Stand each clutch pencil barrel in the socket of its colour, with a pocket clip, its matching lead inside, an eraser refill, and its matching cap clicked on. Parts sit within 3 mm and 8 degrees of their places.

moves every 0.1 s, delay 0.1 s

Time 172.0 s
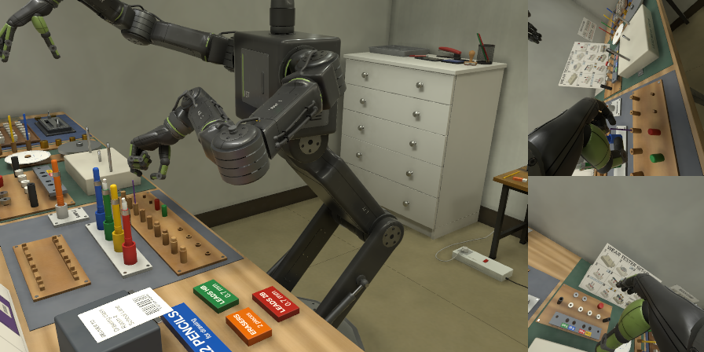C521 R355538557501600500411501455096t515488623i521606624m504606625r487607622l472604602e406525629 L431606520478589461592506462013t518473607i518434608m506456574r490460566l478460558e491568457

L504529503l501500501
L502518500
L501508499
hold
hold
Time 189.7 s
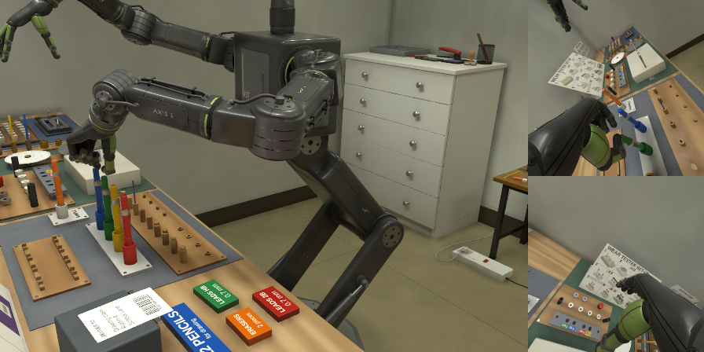C521 R355538556501600500411501455096t515488623i521606624m504606625r487607622l472604602e406525629 L415589487494600505576507436004t518467606i518440608m506457574r490460566l478460559e506552446

L484502525t500498500i501505500
L491505516500500500500t500497500i501505500
L498504506t500497500i501505500
L501501501t500497500
Lt500497500
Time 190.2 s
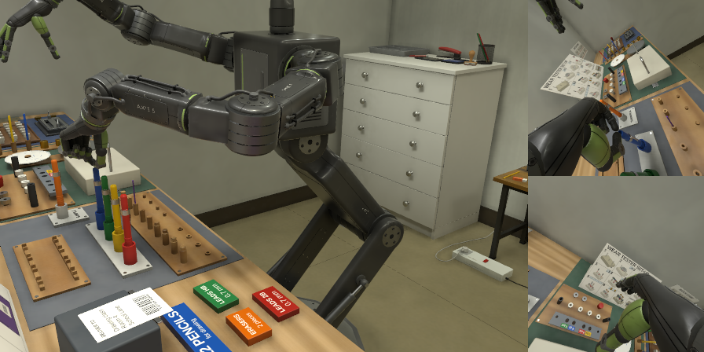C521 R355538557501600500411501455096t515488623i521606624m504606625r487607622l472604602e406525629 L408590497495600504576507435000t518464606i519447608m506457574r490460566l478460559e497552450

Lt500496500
Lt500496500
Lt500500499i500501499
Lt500498498i500503498m500500498r500500499l501500499
Lm500500497r500500497l501500498
Lm500500497l501500497
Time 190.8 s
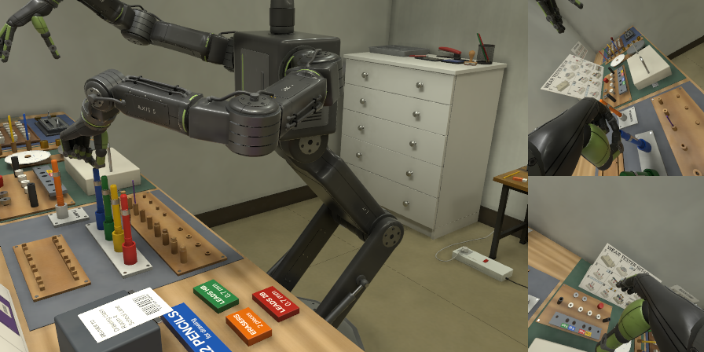C521 R355538557501600500411501455096t515488623i521606624m504606625r487607622l472604602e406525629 L408590497495600505576507435000t518461606i519449608m506457574r490460566l478460559e498552449

Lm500500497r500500497
L501503501m500500497r500499498l500500498
L501511500r500499498
L501517500
L501520499t501497499i501503499r500499499
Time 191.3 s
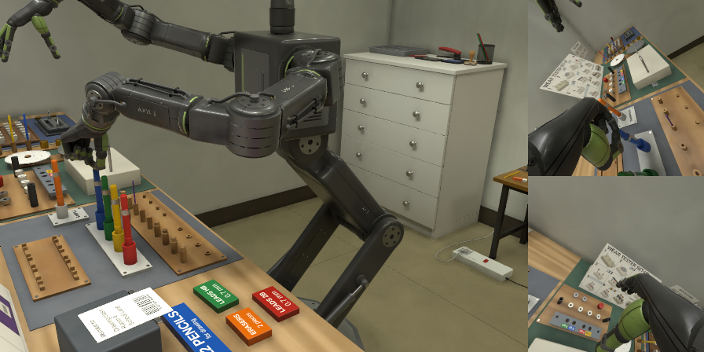C521 R355538557501600500411501455096t515488623i521606624m504606625r487607622l472604602e406524629 L408592497494600505576508435000t517461606i519449607m507457569r490460562l478460555e498553450

L501521498t501494498i501506498m500500498r500499499l500499499
L502520498t501492498i501507498m500500497r500499498l501499498
L502516499m500500497r500499497l501499498
L503509499m500500497l500499498
L503503500r500499497l500499498
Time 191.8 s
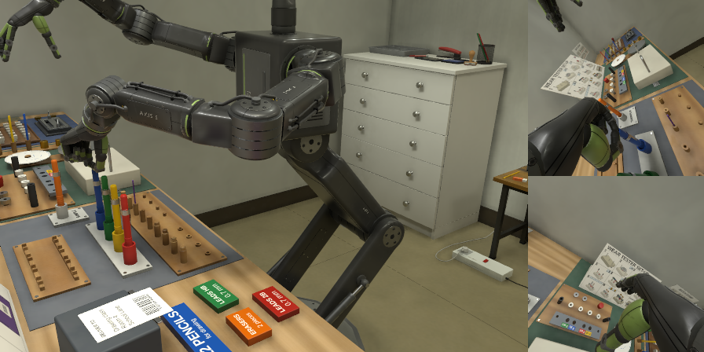C521 R355538557501600500411501455096t515488623i521606624m504606625r487607622l472604602e406525628 L408592497493600505576509436000t517460604i520449605m507456566r490458559l479459553e497554450

L503497500
L504492499m500499498l500500499
L506488495
L512488486m500499499
L520494474r500499499
